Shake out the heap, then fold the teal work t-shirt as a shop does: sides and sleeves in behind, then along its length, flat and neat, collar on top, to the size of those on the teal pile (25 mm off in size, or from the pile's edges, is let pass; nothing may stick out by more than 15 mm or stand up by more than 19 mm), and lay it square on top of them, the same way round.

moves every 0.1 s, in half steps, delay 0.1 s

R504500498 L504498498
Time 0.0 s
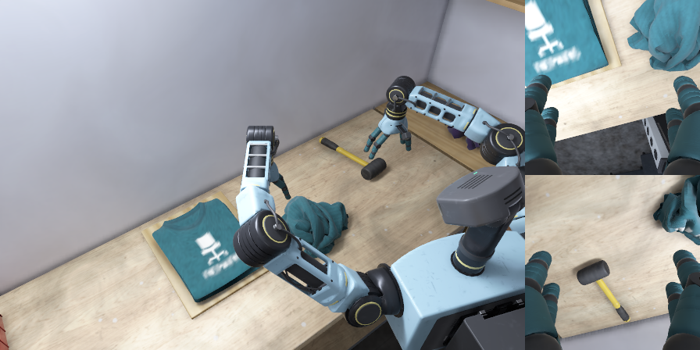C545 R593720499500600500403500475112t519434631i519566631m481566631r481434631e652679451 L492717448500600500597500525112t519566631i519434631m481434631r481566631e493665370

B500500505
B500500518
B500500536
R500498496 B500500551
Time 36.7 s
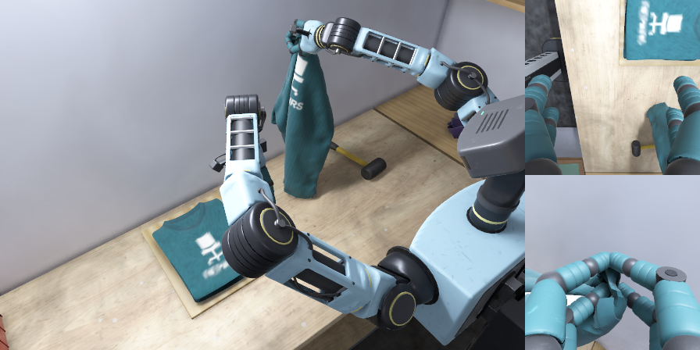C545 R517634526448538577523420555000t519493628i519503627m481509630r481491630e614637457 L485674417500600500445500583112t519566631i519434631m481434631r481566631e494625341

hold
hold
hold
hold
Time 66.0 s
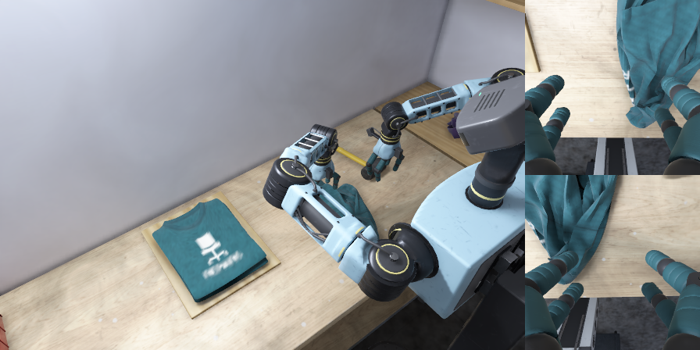C545 R590737490500600500583500555063t519460631i519539631m481539631r481461631e663659485 L535739472500600500583500556091t519554631i519446631m481446631r481554631e507661405

R484558490500518500500i500496500m500496500r500504500
R482572489500522500500t500508500i500489499m500489499r500511499
R481576487501522502500t500504500i500497500m500498500r500503500
R483576486503522501500t500505499i500492499m500491499r500508499
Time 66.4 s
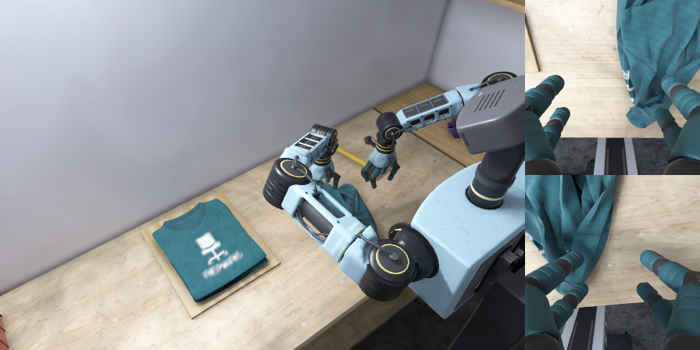C545 R588747489501600499589499546049t519467631i519532631m481532630r481468631e659663486 L535739472500600500583500556091t519554631i519446631m481446631r481554631e507661405

R483576486503522501500t500502500i500499500m500499500r500501500 L500498496
R483578486501524502500t500503500i500495500m500495500r500505500
R481578487501524502500t500503501i500499501m500500501r500501501e456538500
R481578487501524502500t500504499i500493499m500494499r500507499e455536498
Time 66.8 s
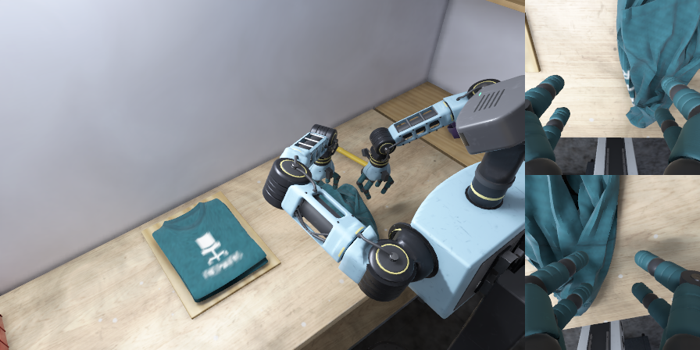C545 R585760487501600500594499534042t519470631i519528631m481528630r481472631e653669487 L535739472500600500583500556091t519554631i519446631m481446631r481554631e507661404

R481574487501522502500t500502500i500499500m500500501r500501500
R486560489501518502500t500503499i500495499m500495499r500505499
R490542492501512502500t500500501i500502501m500502501r500498501
R495522494
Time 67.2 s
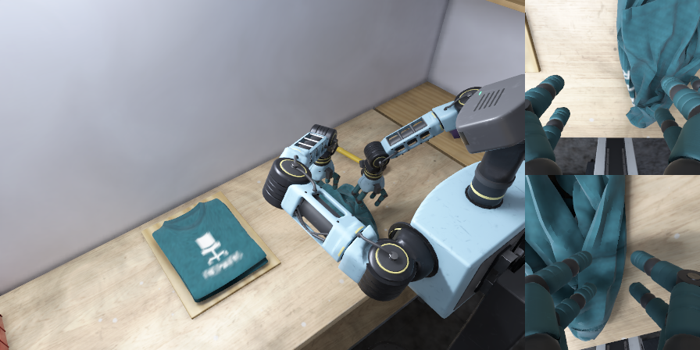C545 R582772486501600499597500523034t519474630i519524630m481525630r481476630e646675487 L535739472500600500583500556091t519554631i519446631m481446631r481554631e507661405

Rt500499501
R500502496503502501500
R501498497i500501500
hold
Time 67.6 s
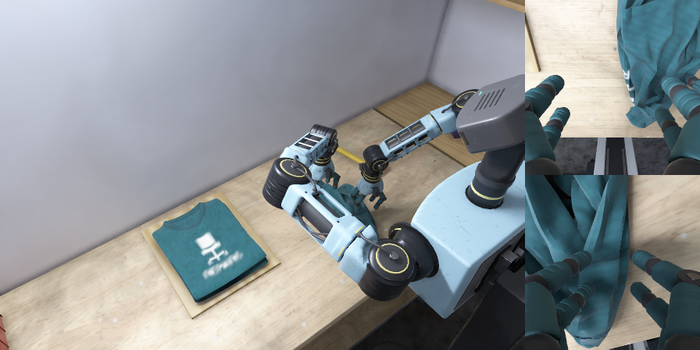C545 R581774485500600500598500521037t519473631i519527631m481527631r481473631e644676487 L535739472500600500583500556091t519554631i519446631m481446631r481554631e507661404

R501498497500500500500
R501500497
R501504497
R499510498
R499518498
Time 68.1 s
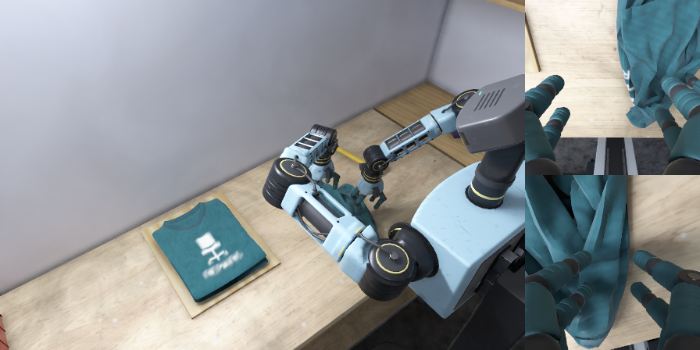C545 R581774485500600500598500520038t519473631i519527631m481527631r481473631e645676487 L535739472500600500583500556091t519554631i519446631m481446631r481554631e507661404

R499524498
R501528497
R501530497
R501530497
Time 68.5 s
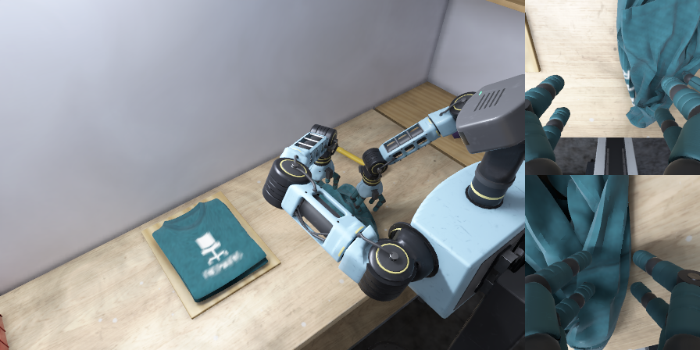C545 R581778486500600500598500520038t519473631i519527631m481527631r481473631e643679486 L535739472500600500583500556091t519554631i519446631m481446631r481554631e507661404

R501526497
R498518496
R499510498
hold
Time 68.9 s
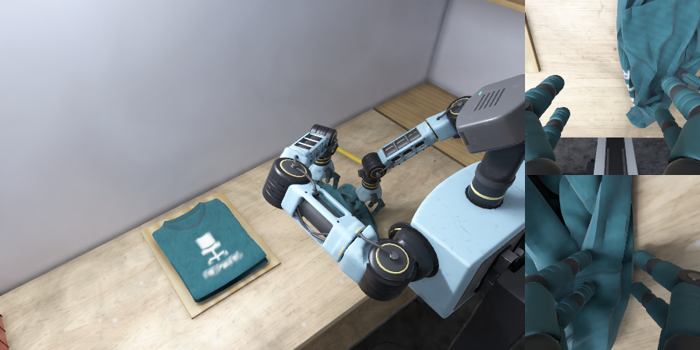C545 R581783486500600500598500520038t519473631i519527631m481527631r481473631e642681486 L535739472500600500583500556091t519554631i519446631m481446631r481554631e507661404

R501502497
hold
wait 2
Rt500501500i500499500m500499500r500501500
hold
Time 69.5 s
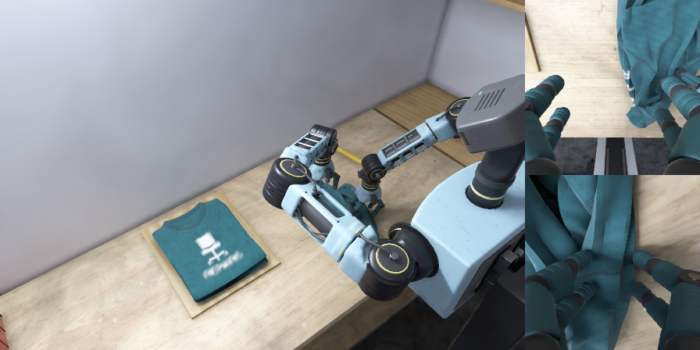C545 R581784485500600500598500520037t519474631i519527631m481527631r481474631e642682485 L535739472500600500583500556091t519554631i519446631m481446631r481554631e507661404

Rt500503500i500497500m500497500r500503500
Rt500505499i500493499m500493499r500507499
Rt500510497i500485496m500485496r500515496
Rt500516494i500476491m500476491r500524491
Rt500515495i500477491m500477491r500523491
Rt500511497i500484494
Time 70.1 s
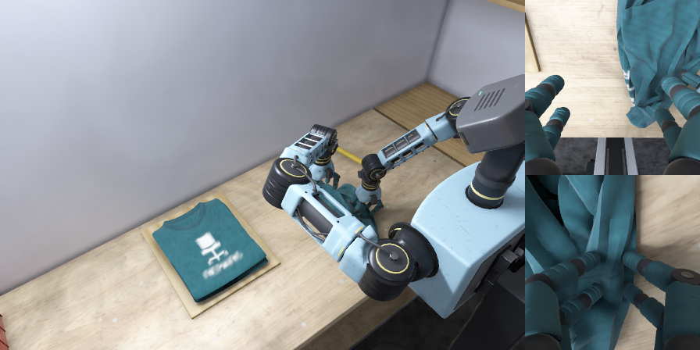C545 R581784485500600500598500520014t519484628i519514628m481513628r481487628e642682485 L535739472500600500583500556091t519554631i519446631m481446631r481554631e507661404

Rt500503501i500496500m500495500r500505500
Ri500500502m500497501r500503501
Rt500501501i500501502m500498501r500502501
Ri500500501m500497500r500503500
Rt500501501i500500501m500498500r500502500
Rt500505499i500495498m500493497r500508497
Ri500494497m500492496
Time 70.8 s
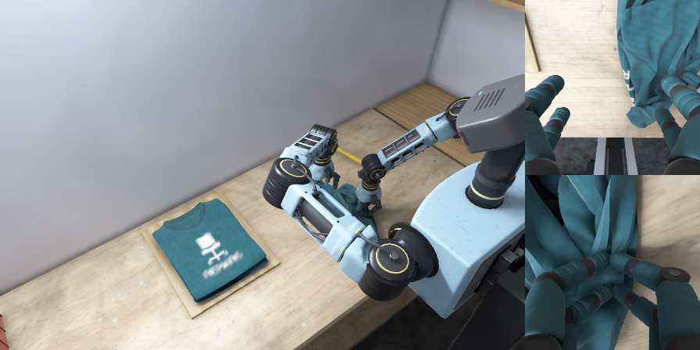C545 R581784485500600500598500520000t519491629i519505627m481507628r481494628e642682485 L535739472500600500583500556091t519554631i519446631m481446631r481554631e507661404

Rt500511495i500486493m500484492r500516492
Ri500486493m500483492
R500498496t500516491i500477486m500475484r500525484
Rt500517490i500476484m500474482r500526482
Rm500474482
R501498497t500517490r500526482
hold
Rt500499503i500504504m500502503r500499503
hold
Ri500503504m500501503
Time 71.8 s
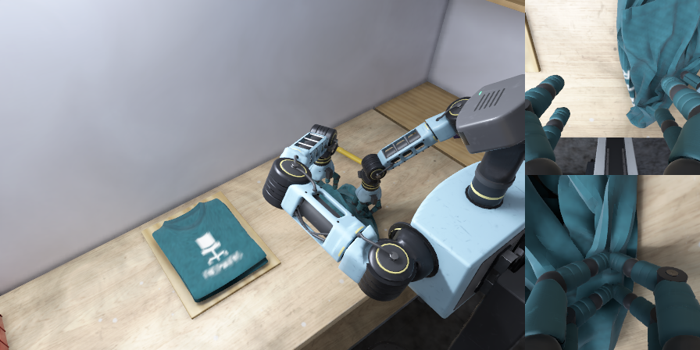C545 R581783485500600500598500520000t519493629i519504627m481506628r481495629e642682485 L535739472500600500583500556091t519554631i519446631m481446631r481554631e507661404

Rt500504501i500499502m500497501r500503501
Rt500505500i500496501m500495500r500505500
Rt500506500i500495500m500494500r500506500
R501496497t500507499i500493499m500493499r500506499
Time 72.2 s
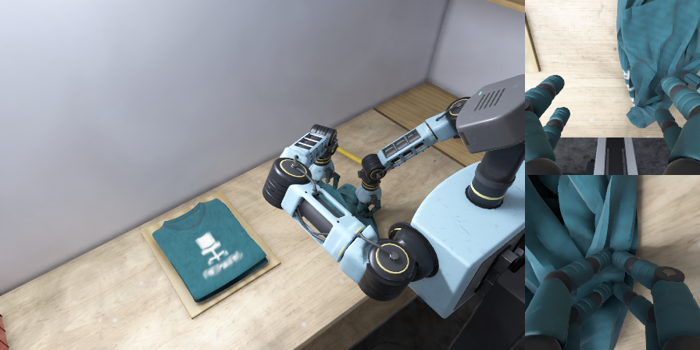C545 R581783485500600500598500520000t519493632i519507632m481507632r481494632e642682485 L535739472500600500583500556091t519554631i519446631m481446631r481554631e507661404

R501492497t500512494i500483491m500483491r500517491
R502482499t500521488i500469481m500470481r500530481
R504470500t500527482i500462471m500462471r500538471
R505464502t500526483m500463472
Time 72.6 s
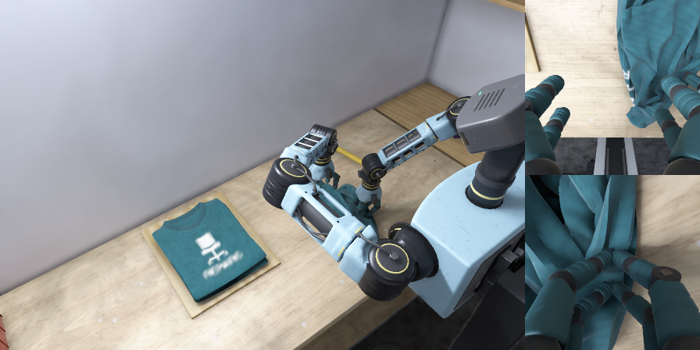C545 R581782485500600500598500520000t519496632i519506633m481505632r481495632e642681486 L535739472500600500583500556091t519554631i519446631m481446631r481554631e507661404

R507464501r500537472
R505474502
hold
Rt500499500i500498499m500499499r500500499
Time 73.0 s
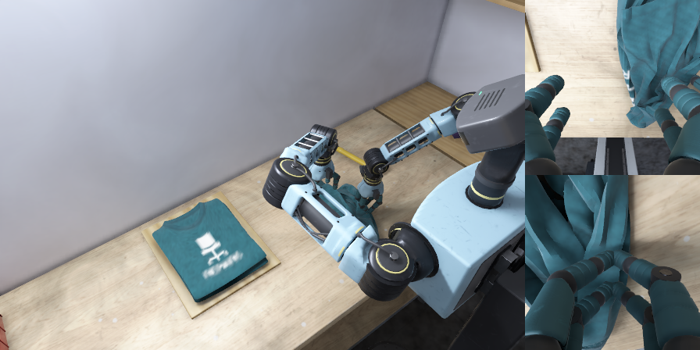C545 R582777486500600500598500520000t519497631i519506632m481505632r481496632e645678486 L535739472500600500583500556091t519554631i519446631m481446631r481554631e507661404

Ri500499499m500500499
Rt500499500r500499499
Rt500502499i500496498m500497498r500503498
Rm500496498r500504498
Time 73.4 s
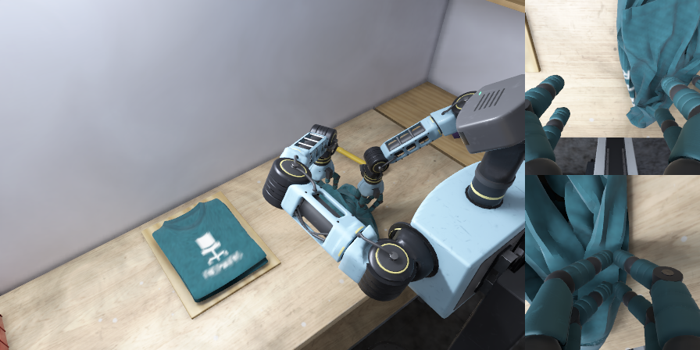C545 R582776486500600500598500520000t519494632i519507632m481506632r481493632e645678486 L535739472500600500583500556091t519554631i519446631m481446631r481554631e507661404

R500498496t500502498i500495497m500496498
Rm500496498
Rt500503498i500495497m500495497r500505497
Rt500504498i500494497m500494497r500507497
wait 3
Rr500506498
Rt500503499
Rr500505498
Rr500505497
Ri500495497m500495497
hold
Ri500495498m500495498
R499500498t500502499i500496498m500496498r500504498
R497500497t500499499i500499499m500500499r500500499
R496500495t500491500i500507500m500507500r500492500
R495500494t500488500i500511500m500511500r500488500
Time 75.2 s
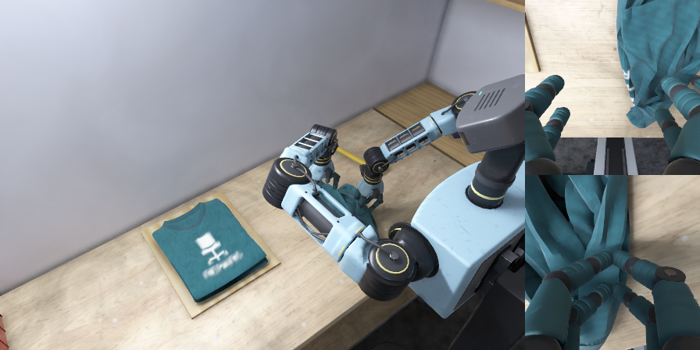C545 R582777486500600500598500520000t519494631i519507631m481507631r481493631e645678486 L535739472500600500583500556091t519554631i519446631m481446631r481554631e507661404

R495502494
R493502494t500492500i500509500m500510500r500491500
R493504494t500492500i500509500m500509500r500491500
R495504494t500494500r500494500
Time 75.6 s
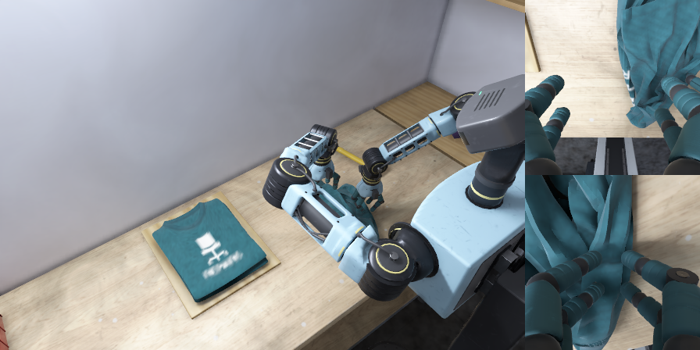C545 R581777485500600500598500520019t519482631i519517631m481517631r481482631e644678486 L535739472500600500583500556091t519554631i519446631m481446631r481554631e507661404

R495506494t500493500i500508500m500507500r500493500
R497506495t500496500i500505500
R497506495t500496500i500505500m500505500r500495500
R498508496r500497500
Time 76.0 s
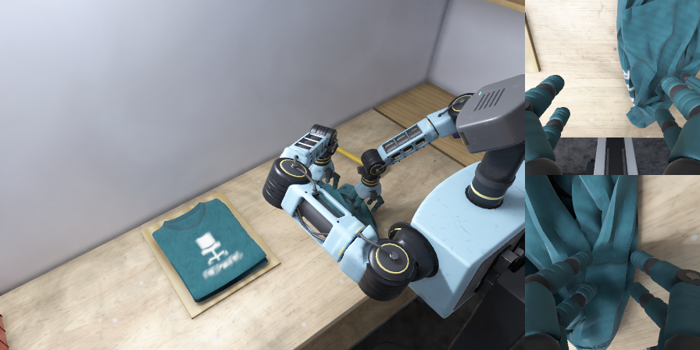C545 R580778485500600500598500520036t519474631i519526631m481525631r481475631e642679486 L535739472500600500583500556091t519554631i519446631m481446631r481554631e507661404

R499510498t500499500i500501500m500501500r500499500
R501514497
R501518497
R501522497
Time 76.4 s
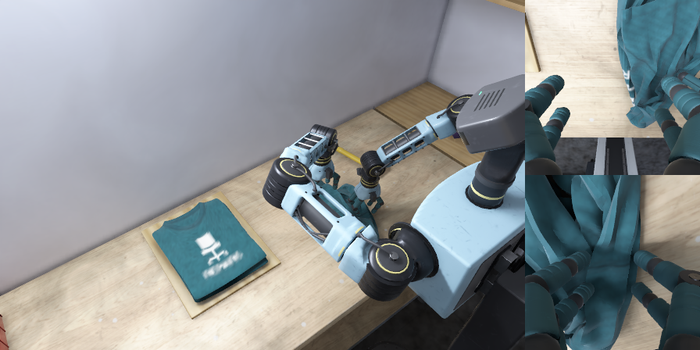C545 R579780485500600500598500520040t519472631i519528631m481528631r481472631e642680486 L535739472500600500583500556091t519554631i519446631m481446631r481554631e507661404

R501524497
R501524497
R501522497
R501516497
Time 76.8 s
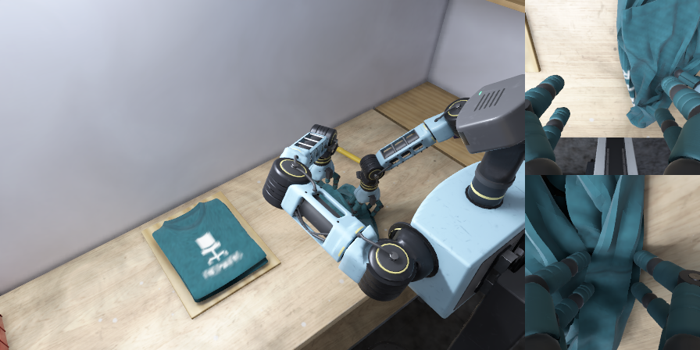C545 R580784485500600500598500521040t519472631i519528631m481528631r481472631e640683485 L535739472500600500583500556091t519554631i519446631m481446631r481554631e507661404

R501512497
hold
hold
hold
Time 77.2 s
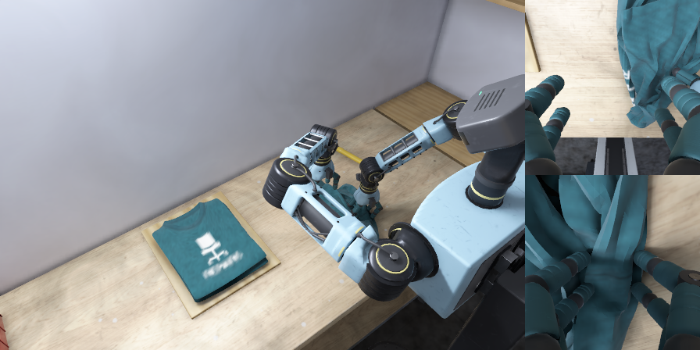C545 R580786485500600500598500520040t519472631i519528631m481528631r481472631e640684485 L535739472500600500583500556091t519554631i519446631m481446631r481554631e507661404

hold
Rt500502500i500496500m500497500r500503500
Rt500506499i500491498m500491498r500509498
Rt500510498i500484496m500484496r500516496
Rt500514496i500479493m500479493r500522493
Rt500514496i500480493m500480493r500521493
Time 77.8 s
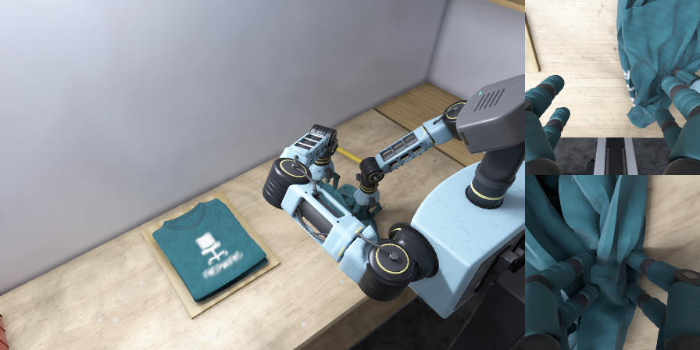C545 R580786485500600500598500520022t519479630i519518629m481518629r481482629e640684485 L535739472500600500583500556091t519554631i519446631m481446631r481554631e507661405

Rt500509498i500489497m500489497r500511497
Rt500503501i500498501m500497501r500503501
Rt500500501i500502502m500500501r500501501
Rt500500501i500501502m500500501r500501501
Rt500500501i500502502m500501501r500500501
Rt500503500i500498500m500496500r500504499
Rt500505499i500495498m500493498r500506498
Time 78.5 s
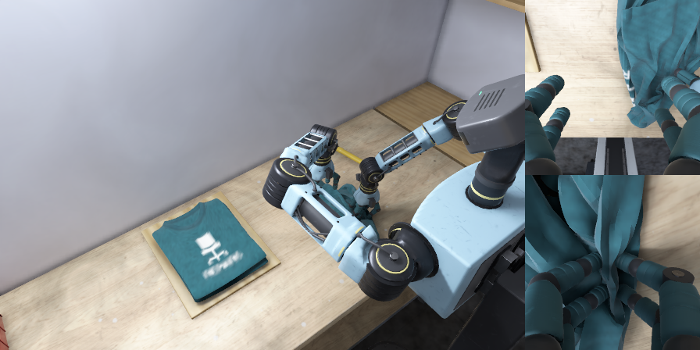C545 R580786485500600500598500520006t519487629i519509628m481510628r481491629e640684485 L535739472500600500583500556091t519554631i519446631m481446631r481554631e507661404

Rt500509497i500488495m500487495r500512495
Rt500510496i500485493m500485493r500516493
Rt500515493i500478488m500477488r500523487
Rt500517491i500476485m500475485r500526484
Rt500519490i500474483m500473483r500528482
Rm500473482
Ri500474483
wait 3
R501496497
R501492497 L504500498t500499500i500501500m500501500r500499500
R502484499 L504502500t500496501i500507501m500507501r500493501
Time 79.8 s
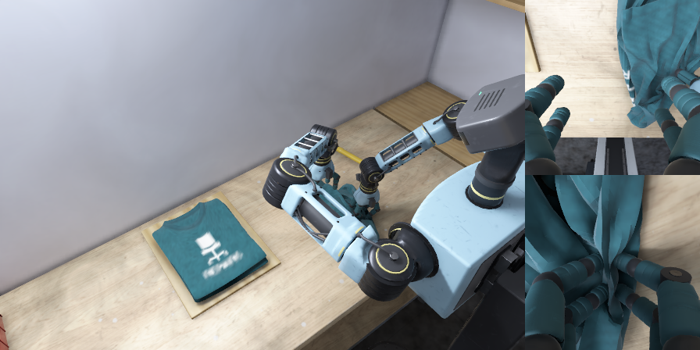C545 R580786485500600500598500520001t519490629i519507628m481508628r481492629e640684485 L535739472500600500583500556091t519554631i519446631m481446631r481554631e507661404

R504478498 L507504501t500498500i500502500m500502500r500498500
R504470500 L510506502t500496501i500506501m500507501r500493501
R507466501 L514506502t500498500i500500499m500500499r500500499
R508464503 L515508504t500497500i500506500m500506500r500494500
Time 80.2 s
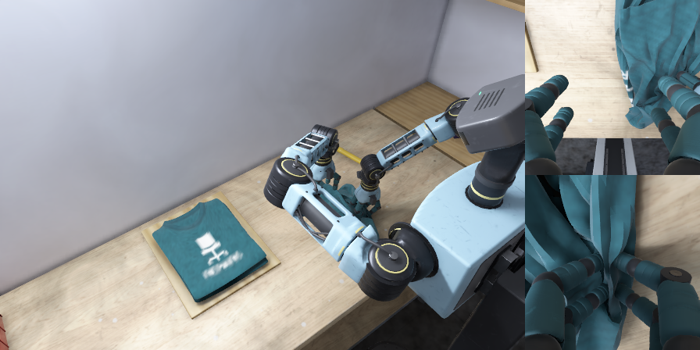C545 R580783485500600500598500520001t519490629i519507628m481508628r481492629e641682485 L536740473500600500583500556083t519550632i519451632m481451632r481549632e508661405

R511466504 L515508504i500500499m500500499r500500499
R511470504500504500500 L515510504t500497499i500507500m500507500r500493500
R511472504500510500500 L517510503i500499500m500499500r500501500
R512476503500514500500 L517510503t500498500i500505500m500505500r500495500
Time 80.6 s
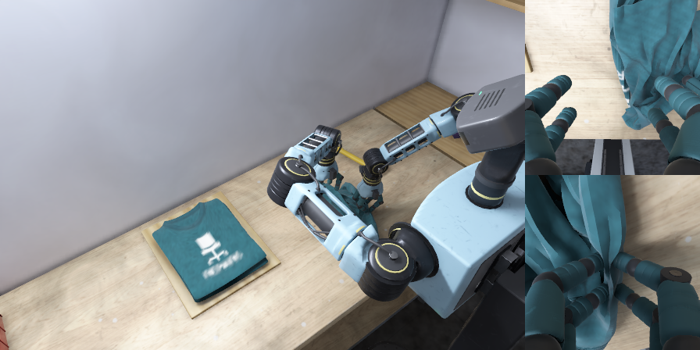C545 R582777486500600500598500519001t519490629i519507628m481508628r481492629e644679486 L539742474500600500583500556076t519547631i519455631m481455631r481545631e509662407

R513478505500514500500 L515510504i500501500m500501500r500499500
R515478504500514500500 L514510502t500499500i500500499m500499500r500501500
R517480503499514498500 L514510502t500500499i500501500m500501500r500499500
R519480502499514498500 L513510500t500496500i500506500m500506500r500494500
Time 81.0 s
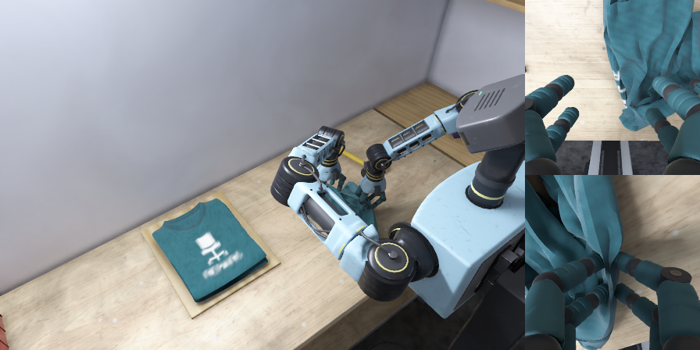C545 R584774487499600500599501511001t518490629i519507628m481508628r481492629e648677487 L541744475500600500583500556074t519546631i519456631m481456631r481544631e511664408

R521480502500514500500 L513510500t500496500i500503500m500503500r500497500
R521482502500514500500 L515510500t500493500i500510500m500509500r500491500
R522482501500514500500 L516510501t500496500i500502500m500502500r500498500
R525484502500514500500 L515512500t500495500i500508500m500508500r500492500
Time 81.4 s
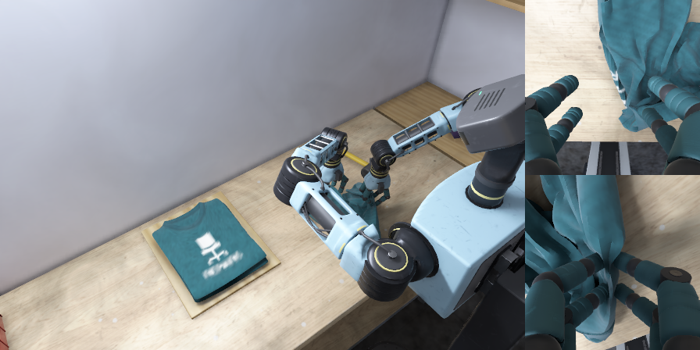C545 R587771488500600500600500503001t518490629i519507628m481508628r481492629e652675487 L544746476500600500583500556062t519540631i519462631m481461631r481539631e513665410

R525484502500514500500 L513512500i500501500m500501500r500499500
R527486501500514500500 L515512500t500496500i500506500m500506500r500494500
R527488501499514498500e522488499 L515512500t500499500i500501500m500501500r500499500
R529490500499514498500e523490498 L514512498t500496499i500506499m500506499r500494499
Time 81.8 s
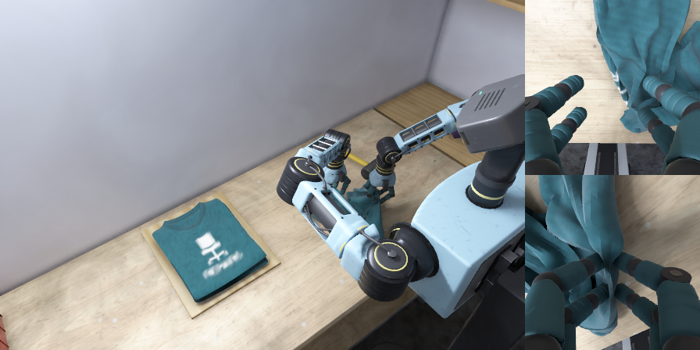C545 R591768488499600500600501495001t518490629i519507628m481508628r481492629e657674487 L546748476500600500583500556054t519536631i519466631m481466631r481534631e515666411

R530490499499514498500e525492497 L514512498t500499500i500501500m500501500r500499500
R531492501502514499500e527492496 L514512496t500496500i500506499m500506499r500494499
R531494501502514499500 L514510496i500500501m500500501r500500501
R529496500500512500500 L512510497t500497500i500505500m500505500r500495500
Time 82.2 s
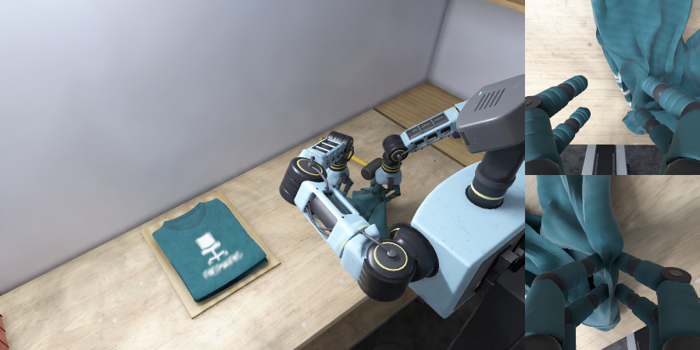C545 R596767489500600500599500487001t518490629i519507628m481508628r481492629e661672486 L549750476500600500583500556047t519533631i519470631m481470631r481531631e516668412

R523496498499510498500 L510508498t500499500i500499500m500499500r500500501
R517498499499508498500 Lr500501500
R511498499i500474483 L503504497
Li500498500
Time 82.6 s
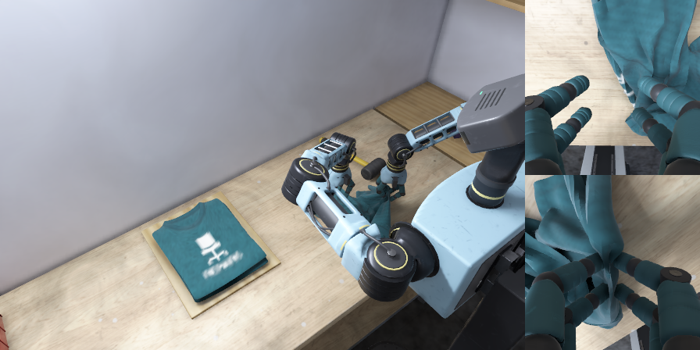C545 R600767489500600500598500481001t518490629i519507628m481508628r481492629e665672485 L550751477500600500583500556045t519531631i519470631m481470631r481530631e518669412

R503498497 L500500496
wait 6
R498498496
L500498496
hold
hold
hold
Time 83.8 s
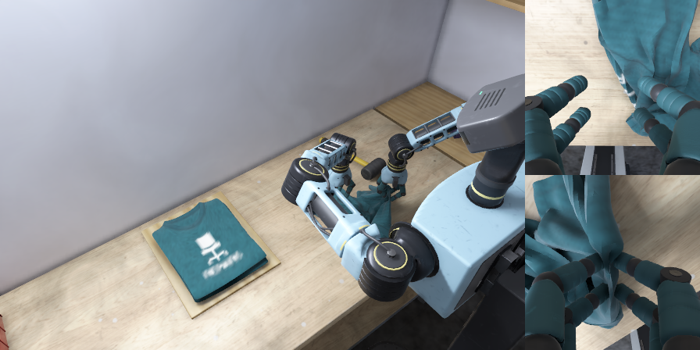C545 R601767489500600500598500481001t518490629i519507628m481508628r481492629e665672485 L551752476500600500583500556046t519531631i519469631m481469631r481531631e518669412

L498498496
R499496498e500506500 Le501504502
Re504510500 Le498508501
Re508516498 L500498496e497514497
Re510520498 Le497518497
Re510522498 Le497520497
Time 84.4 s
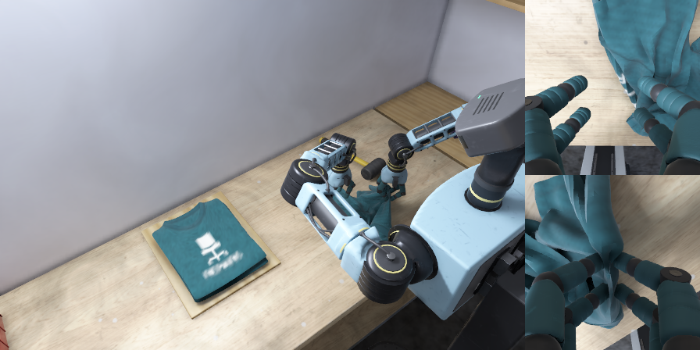C545 R601766489500600500598500481001t518490629i519507628m481508628r481492629e666673485 L551752476500600500583500556046t519531631i519469631m481469631r481531631e517669412

Re512526497 Le496522495
Re514530496 Le498522496
Re514534496 Le498526496
Re514536496 Le497530495
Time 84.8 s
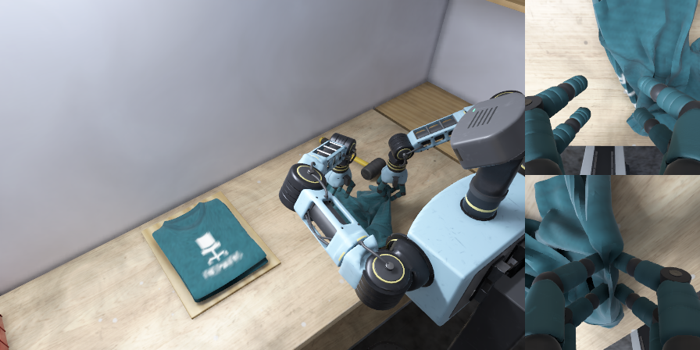C545 R601766489500600500598500481001t518490629i519507628m481508628r481492629e669677484 L551752476500600500583500556046t519531631i519469631m481469631r481531631e516672411

Re514536496 Le497532495
Re511536495 Le498532496
Re509536496 Le500530496
Re509534496 Le501530497
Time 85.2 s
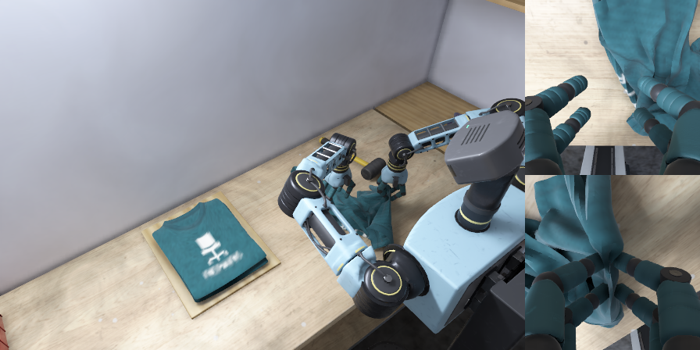C545 R601766489500600500598500481001t518490629i519507628m481508628r481492629e671683483 L551751476500600500583500556046t519531631i519469631m481469631r481531631e515677410

Re507532497 Le501528497
Re505528497 Le502524499
Re504524498 Le502522499
hold
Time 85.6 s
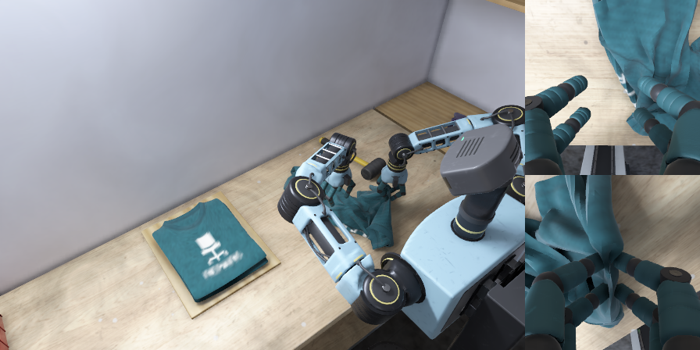C545 R601766489500600500598500481001t518490629i519507628m481508628r481492629e673688482 L551751476500600500583500556046t519531631i519469631m481469631r481531631e515681409

Re500512500 L498500496e503514501
R500500496
R500502496
hold
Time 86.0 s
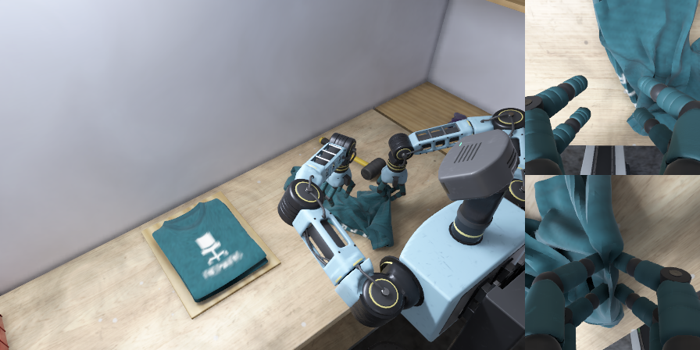C545 R601766489500600500598500481001t518490629i519507628m481508628r481492629e674691482 L550751476500600500583500556046t519531631i519469631m481469631r481531631e515683409

hold
R503500497499504503500 L504502498
R506502495495508504500 L509504500t500499500i500501500m500501500r500498500
R516506491491514509500 L520506504r500499500
R522510490488520512500 L530508508
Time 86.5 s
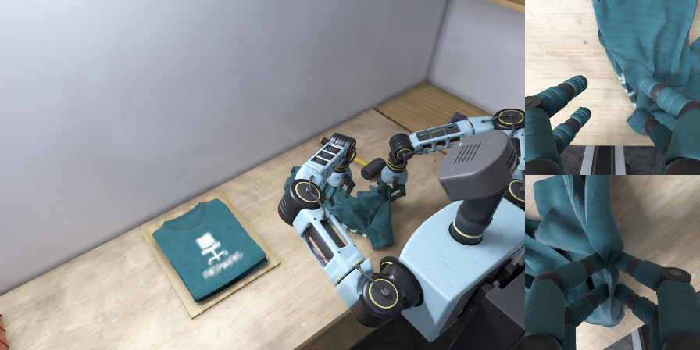C545 R601767489499600499598501479001t518490629i519507628m481508628r481492629e675691482 L551752476500600500583500556046t519531631i519469631m481469631r481531631e515683409

R527512487483524516500 L538512511
R529514487482528519500 L543516513m500501500r500498500
R529514487481530520500 L545518512t500496499i500506499m500506499r500493498
R527514487479530521500 L545520512t500500501i500500501m500501500r500499500
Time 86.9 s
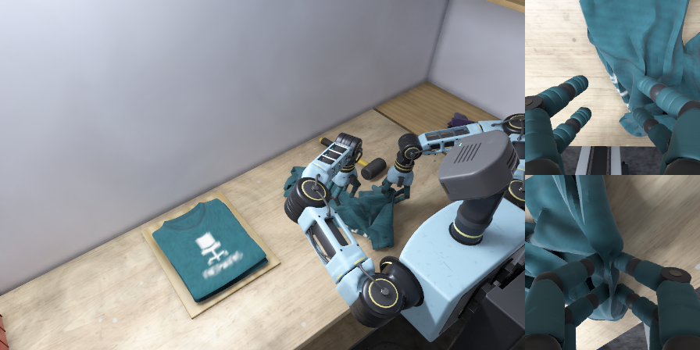C545 R605769487490599491594506467001t518490629i519507628m481508628r481492629e683694478 L557754479500600500583500556045t519531631i519469631m481470631r481530631e520685412

R525512488479530521500 L544522510t500497500i500505500m500505499r500495499
R524512489479530521500 L544524510t500500501i500501500m500500501r500501500
R519510489482528517500 L544526510502502499500i500499500m500499500r500502500
R516510491484524514500 L544526510503504501500i500499500
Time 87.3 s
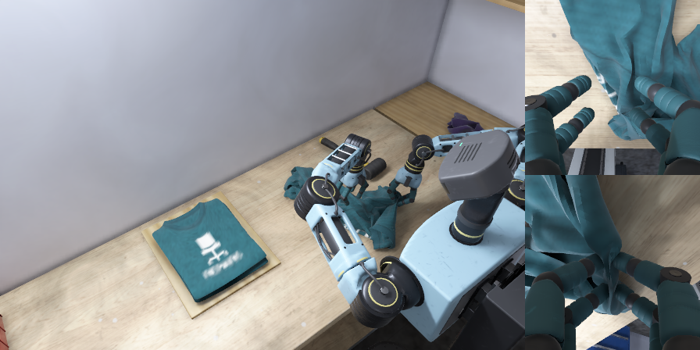C545 R609771485476595482586513450001t518490629i519506628m481508628r481492629e692698472 L564757481500600500583500556039t519528631i519473631m481474630r481526631e526688416

R514508492487518510500 L543528511501506502500
R511510491488514508500 L542530509500508500500
R511508491489512505500 L544532509500508500500
R508508494491510504500 L543534507502508499500
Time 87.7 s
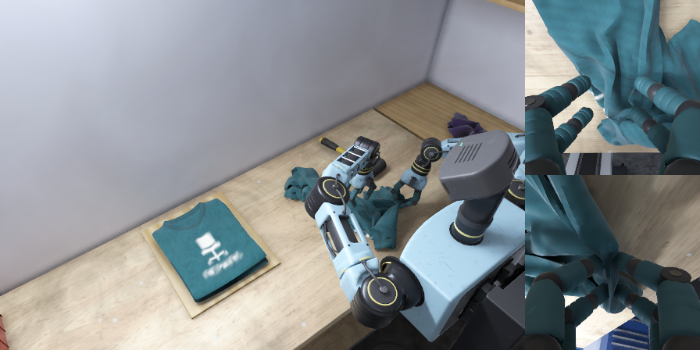C545 R611773484466592478578514439001t518490629i519506628m481508628r481492629e697699468 L572762483500600499584501553040t519529631i519472631m481472631r481528631e533692419

R508506494491510504500 L540534506503508501500
R506506493494508505500 L537534505502508499500t500498499i500501500
R504504494495506504500 L528526505t500499499i500500501m500501500r500499500
R502502495496504502500 L521518502502504499500
